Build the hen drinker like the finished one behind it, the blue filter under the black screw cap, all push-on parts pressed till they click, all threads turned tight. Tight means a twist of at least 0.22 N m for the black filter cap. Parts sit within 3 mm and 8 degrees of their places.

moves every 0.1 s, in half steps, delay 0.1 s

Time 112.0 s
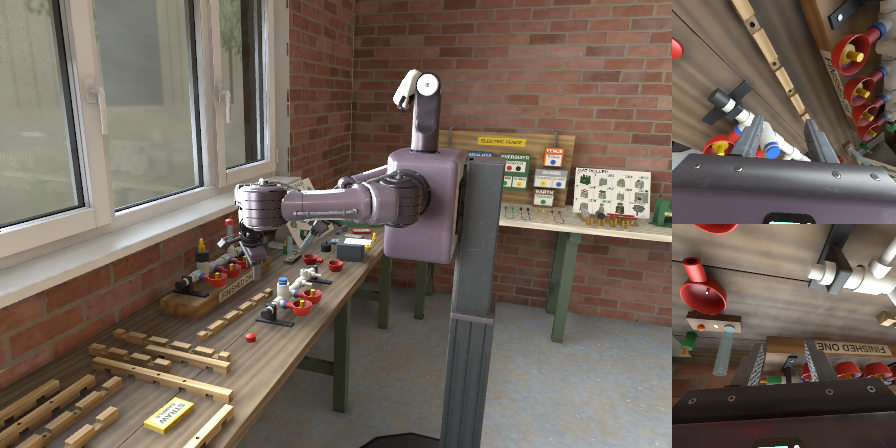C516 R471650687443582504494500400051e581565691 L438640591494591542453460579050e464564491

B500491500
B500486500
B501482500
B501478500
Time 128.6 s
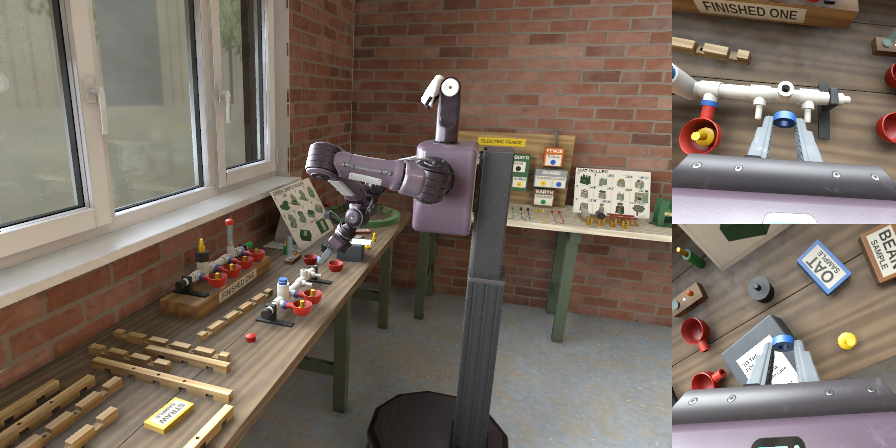C516 R523649750460591513566519573024e623566753 L489649640445581519533500594026e493551578

B499516500
B499509500
hold
hold
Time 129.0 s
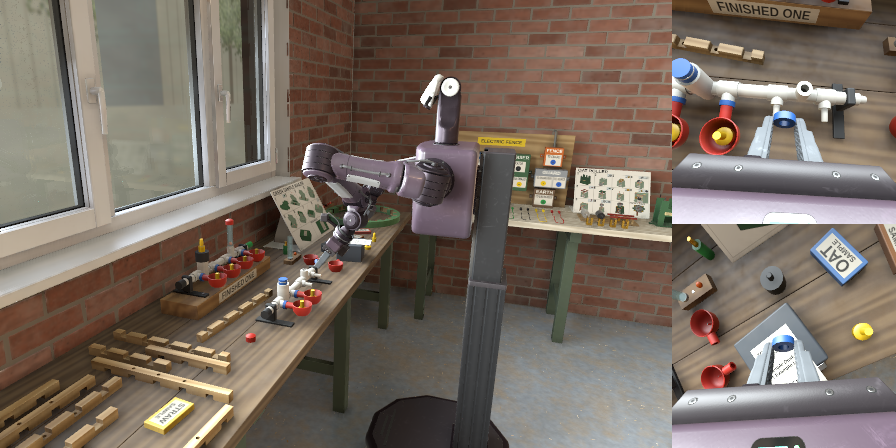C516 R522649744460591513566519573024e621566745 L487650634445581519533500594026e491551571

hold
hold
hold
hold
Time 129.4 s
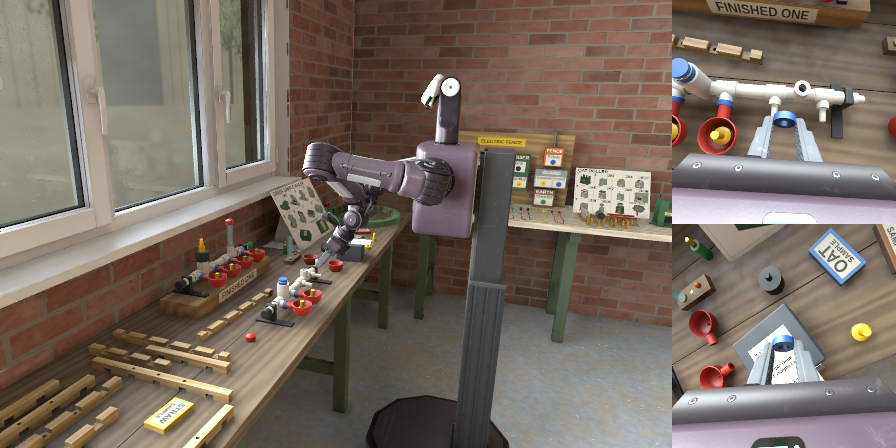C516 R522649745460591512566519573024e621566745 L488649635445581519533500594026e491551571

hold
hold
hold
L499526493505500512500
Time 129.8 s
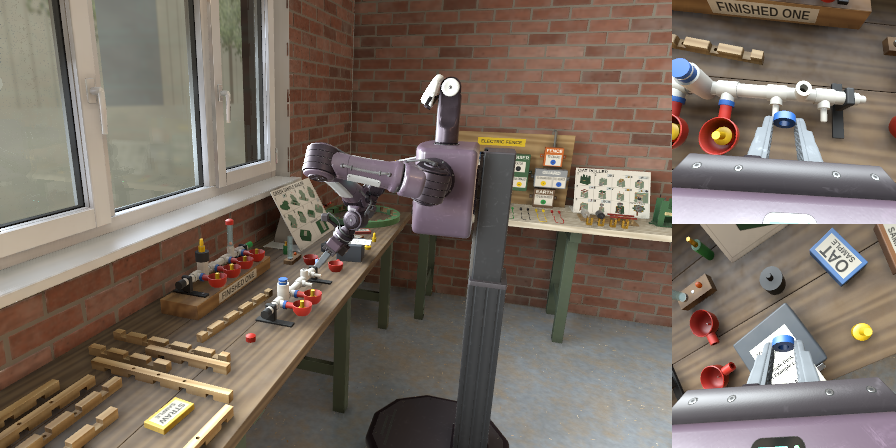C516 R522649745460591512566519573024e621566745 L488649635445581519533500594026e491551570

L498556488508498525500
L496572485511498532500
L497574487512500537500e503602544
L501558489509500529500e506602516
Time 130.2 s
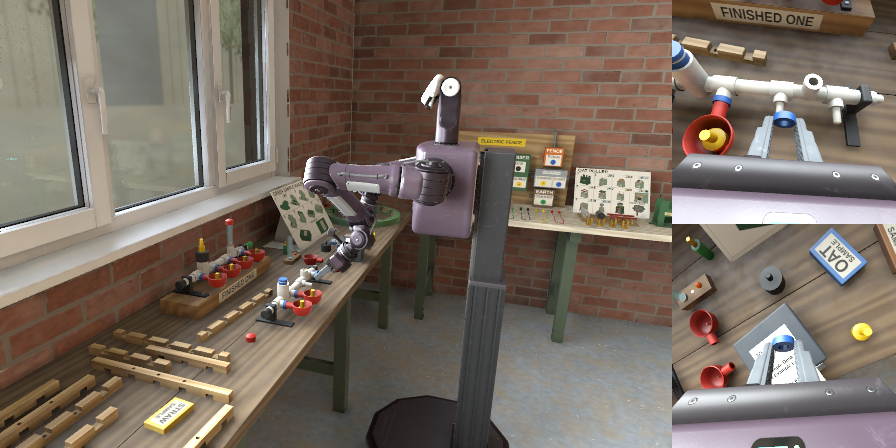C516 R522649745460591512566519573024e621566745 L486662633430568524532500595026e491561578

L504538489508500519500e508572494
L502518490e505530491
Le503504500
L503498500
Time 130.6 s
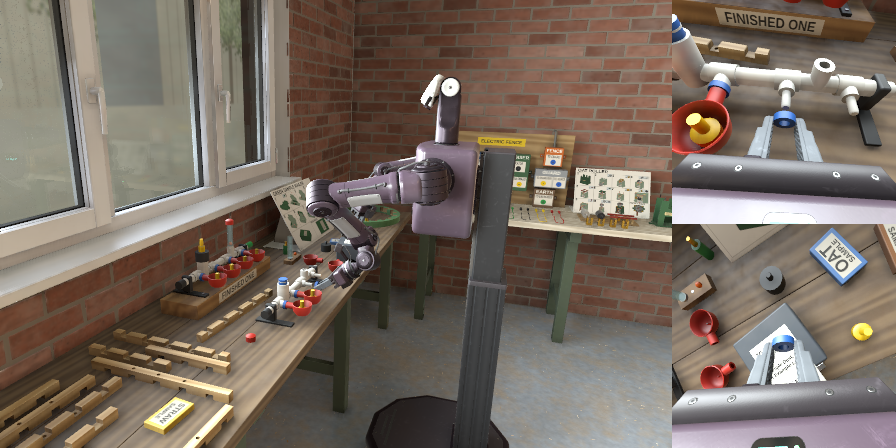C516 R522649745460591512566519573024e621566745 L486669631423557526532500595026e492578578

L503498500498500501500
hold
hold
L488500502
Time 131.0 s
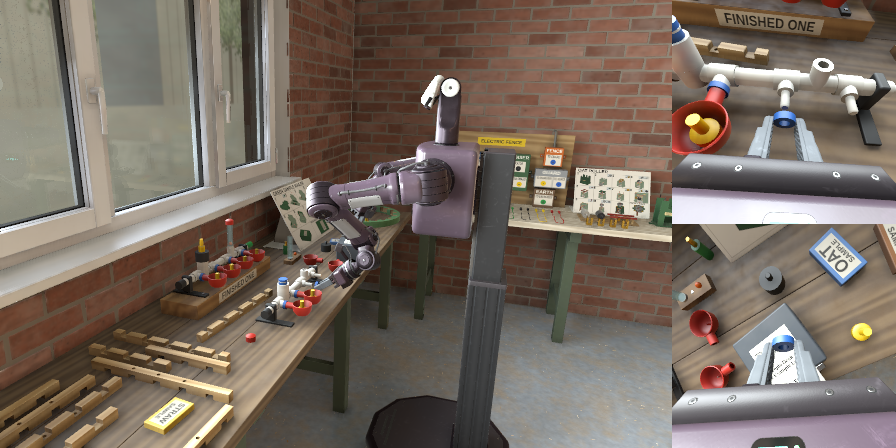C516 R522649745460591512566519573024e621566745 L487669631422557526532501595026e492579578

L475500505
L474500506
L477500506
L480498504
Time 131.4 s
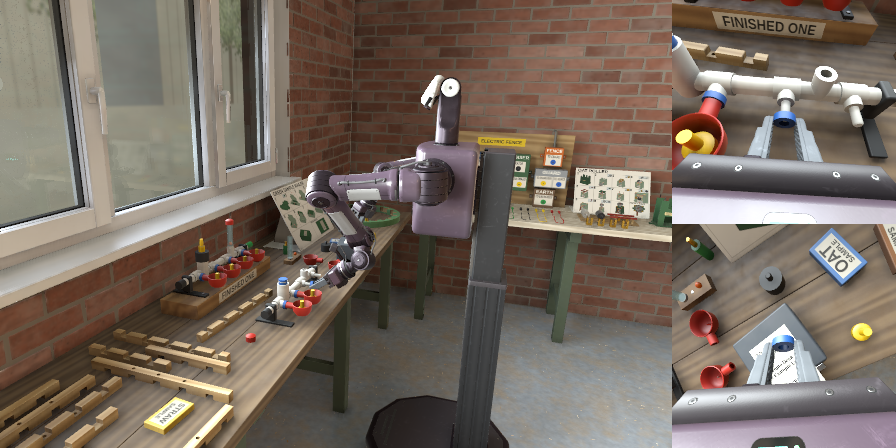C516 R522649745460591512566519573024e621566745 L481670633422557526532501595026e492572583

L483498504
L488498502
hold
hold
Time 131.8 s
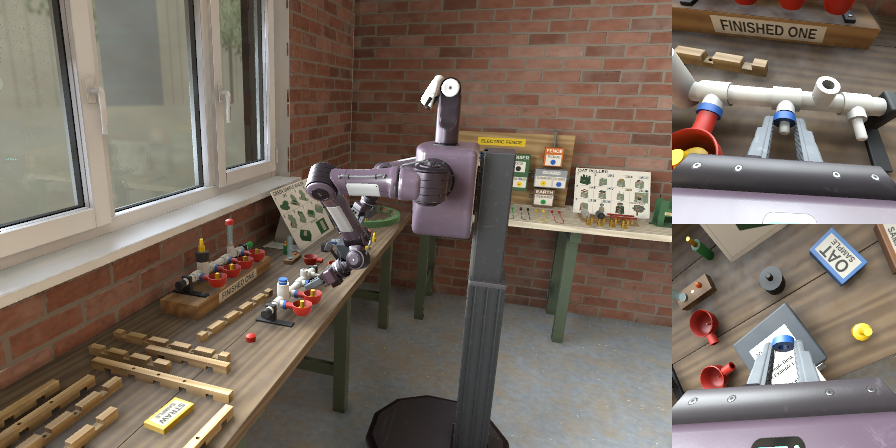C516 R522649745460591512566519573024e621566745 L478670634422557526532500595026e492567586

hold
L503498497500500500518
hold
hold
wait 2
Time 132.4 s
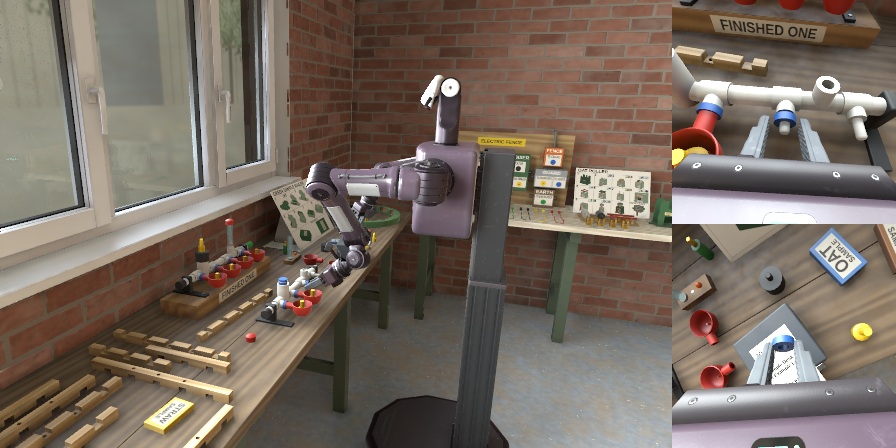C516 R522649745460591512566519573024e621566745 L478670634422557526532501595044e492567585

hold
L502496499
L502478499
L502458499e498476488
L500458497e498476488
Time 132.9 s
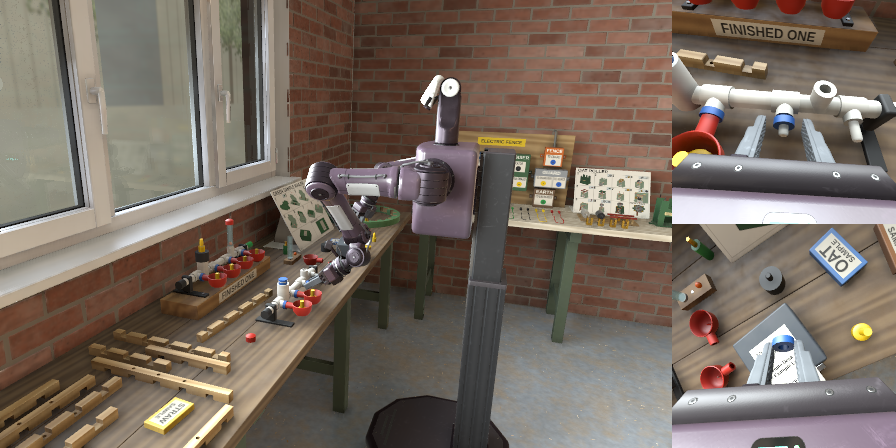C516 R522649745460591512566519573024e621566745 L478666634422557526532501595044e492566584

R501498492 L499464496503498497460e495476481
R493496467503496503500 L493462482514490486460e494448453
R482490437506494508500 L483452470524480470460e496422407
R476492408510492509500 L477438457534468453500e510410362
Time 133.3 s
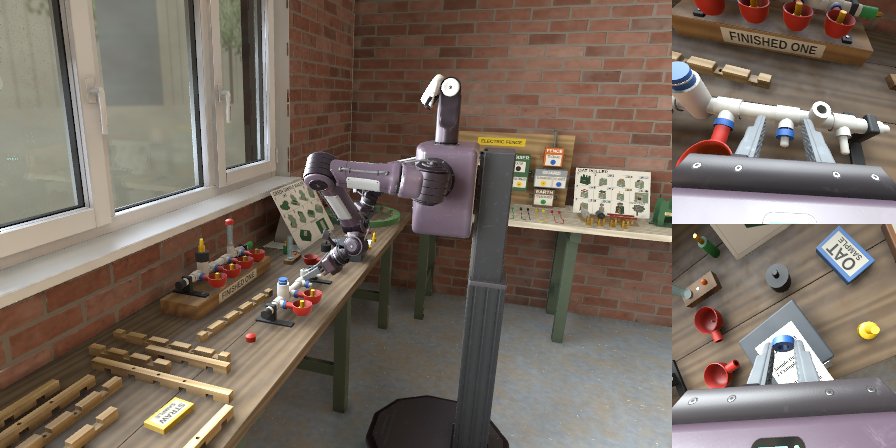C516 R520649740458590513564519574024e621565745 L477658632426562526526492596044e491559578

R471492387512488514500 L472426451541460443500e531420334
R467494379513488515500 L470428445541454440500e546454334
R467496379512488514500 L464442439537450438500e553508344
R467496379512488514500 L454468426528446437500e548542374
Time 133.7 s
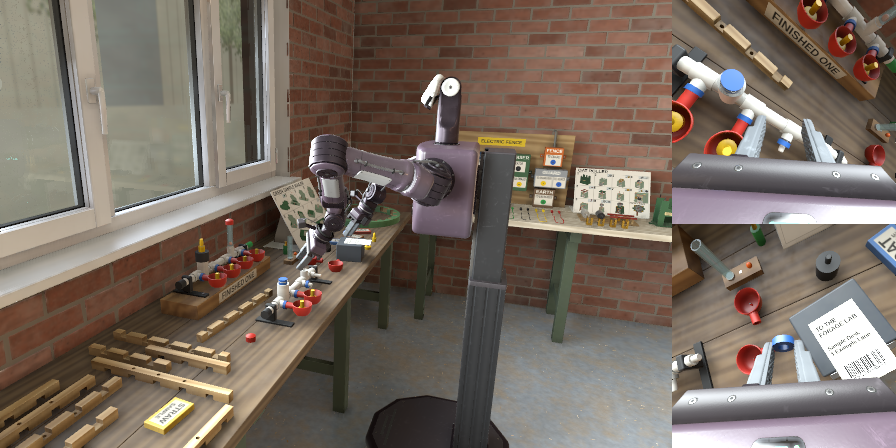C516 R512647712447583517555518582024e603565748 L469641619453584527478459589031e499545535

R466496380513488513500 L447492417523442437469e536540421
R465496383513488513500 L448514416518442438500e519528461
R469498388513490513500e333528444 L453528422514442442500e499520490
R475502401512492511500 L466532437507452452500e489516512
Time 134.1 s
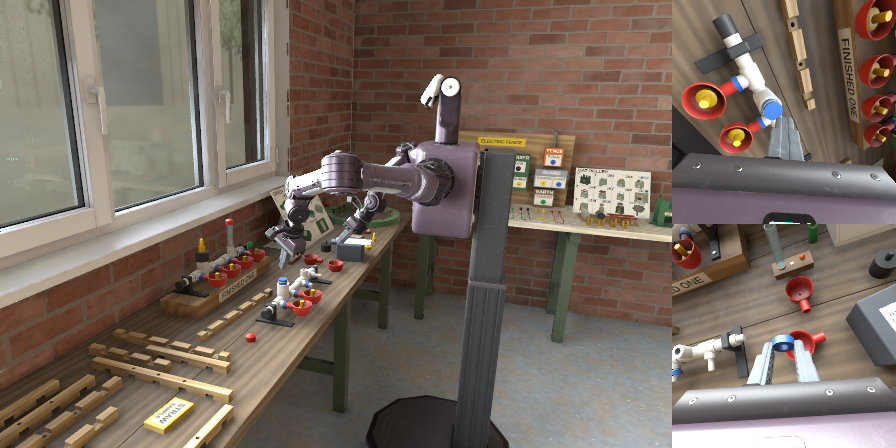C516 R505647690439577520547514587024e579565745 L458642603481595526431468565000e504551524

R479504416510492509500 L477530454502462462500e482512523
R482506422510494509500e380522402 L482530463500468469500
R485518426510494509500e375476375 L486526470500474474500
R485530432512494511500e382446351 L489518478499482483500
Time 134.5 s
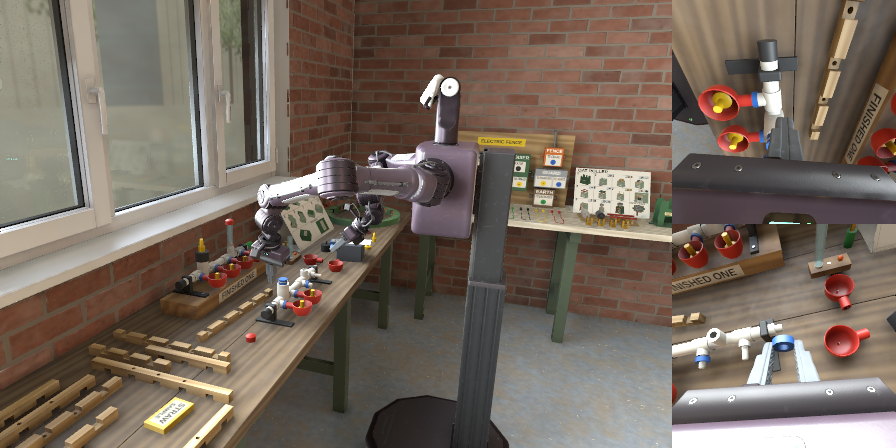C516 R499649671432570522540510591024e549573727 L452649593501597525409491540000e502554526

R484538438513494510500e408454340 L493514482498486486500
R486552439513494510500e438488344 L497508490498490491500
R488568445513492510500e467526363
R493566457510492509500e488546401
